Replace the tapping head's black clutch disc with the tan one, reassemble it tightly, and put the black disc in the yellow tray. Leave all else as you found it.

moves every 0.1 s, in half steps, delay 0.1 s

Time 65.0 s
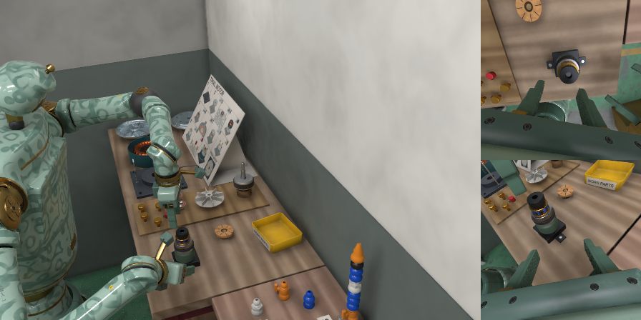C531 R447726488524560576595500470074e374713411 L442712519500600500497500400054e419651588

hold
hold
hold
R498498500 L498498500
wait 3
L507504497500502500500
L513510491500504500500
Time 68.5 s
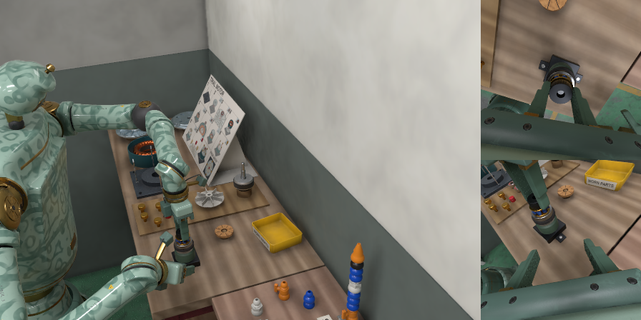C531 R447726488524560576595500470074e374713411 L446723517499600501552501415035e420660583

L500500500497390496500e501526504
L500500500497388496500
L500500498497388496500
L500500498497388494500
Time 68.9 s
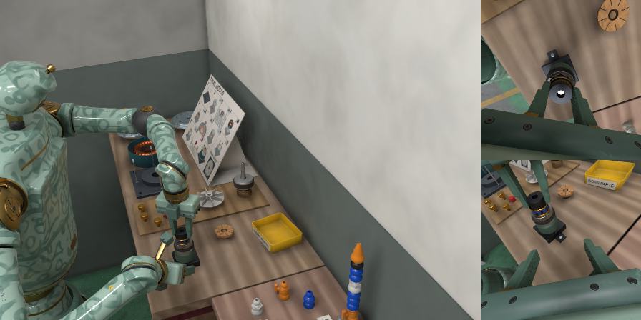C531 R447726488524560576595500470074e374713411 L446722517499600501598502480035e420664583

L500500498497388494500e497530505
L500500498497388494500
L500500498497386494500
L500500498499388494500
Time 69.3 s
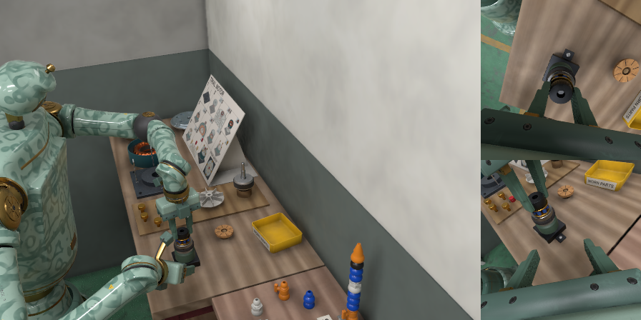C531 R447726488524560576595500470074e374713411 L446722517498600500581501559035e419669583

L500500498499388496500
L500500498499388496500e498512500
L500500498499386496500e500504500
L500500498499388496500e500498502
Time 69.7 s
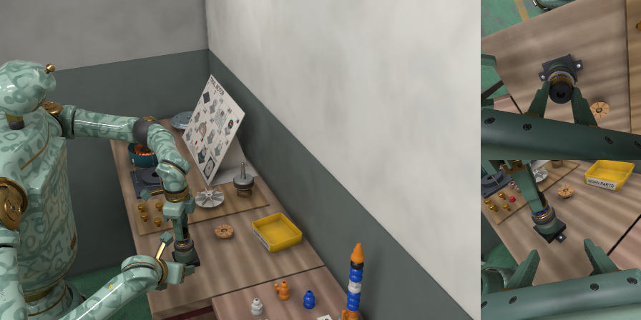C531 R447726488524560576595500470074e374713411 L446722517499600500511501599035e419673583

R500498500 L500500498499388496500
L500500498499388496500e500502500
L500500498498388498500e500496502
L500500498498386498500
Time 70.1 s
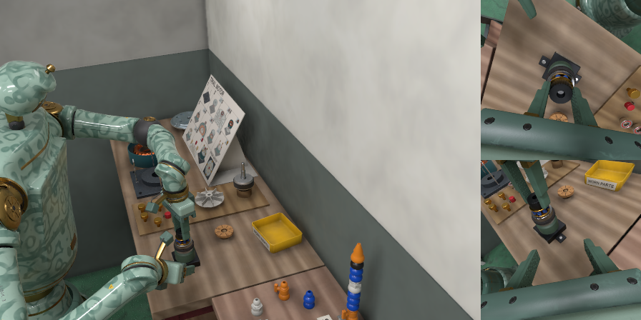C531 R447726488524560576595500470074e374713411 L446722517499600500434499575035e419673583

L500500498497388496500e498504502
L500500498497388496500e501498504
L500500498497388496500
L500500498497394494500
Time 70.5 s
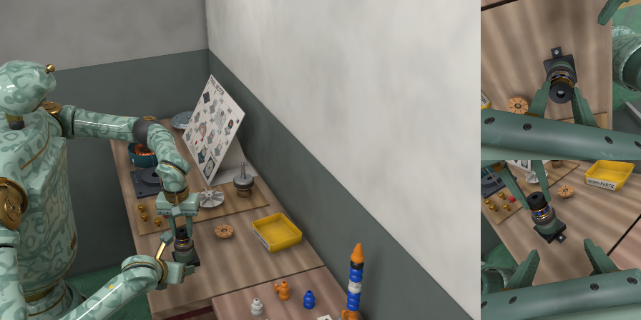C531 R447726488524560576595500470074e374713411 L446722517499600500400499502035e419673583

L500500498497432494500
L498500498499476496500
hold
hold
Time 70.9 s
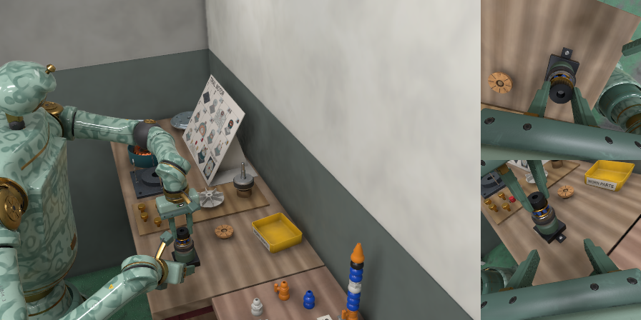C531 R447726488524560576595500470074e374713411 L446722517499600500407499462035e419675583

L498500498499502496515
hold
L500500500
hold
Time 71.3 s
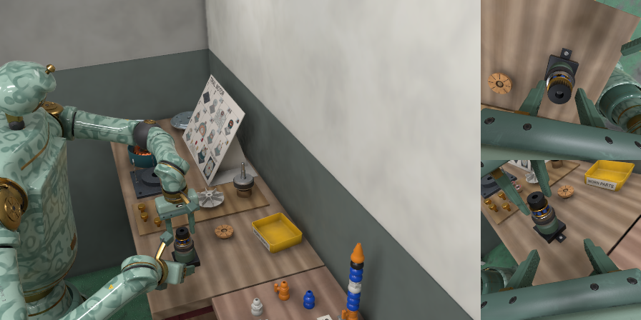C531 R447726488524560576595500470074e374713411 L446722516500600499407500463050e419676583

L500500502502524500500
L500498500502566502500
L500498500502598502500
L498498500500608502500
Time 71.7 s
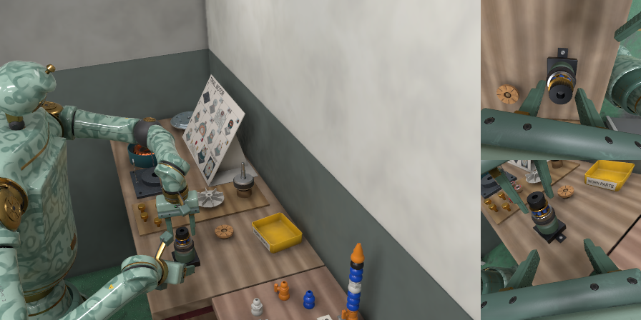C531 R447726488524560576595500470074e374713411 L446722516500600500400500493050e419674583

L498498502500608500500
L500498502500608500500
L500498500502608502500
L500498500502608502500
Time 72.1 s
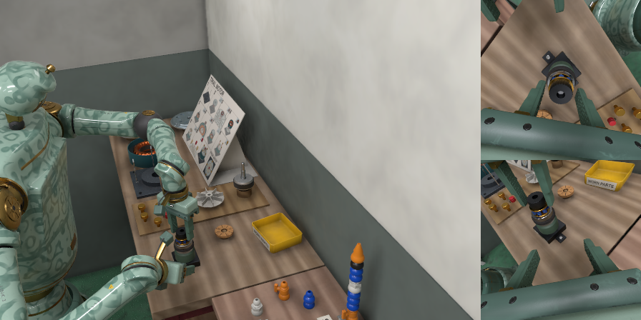C531 R447726488524560576595500470074e374713411 L446722517500600499426500568050e420668584

L500500500502608502500
L500500502502608500500
L498498500500608500500
L498498500500608502500e500486500
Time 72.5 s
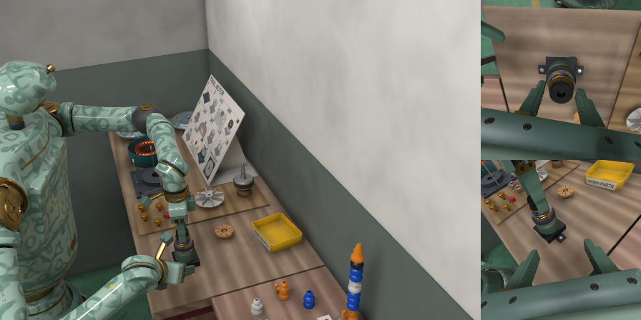C531 R447726488524560576595500470074e374713411 L446722517500600500497500600050e420663584

L500498500502608502500
L500498500502610502500
L500498500502610502500
L498498500502608500500
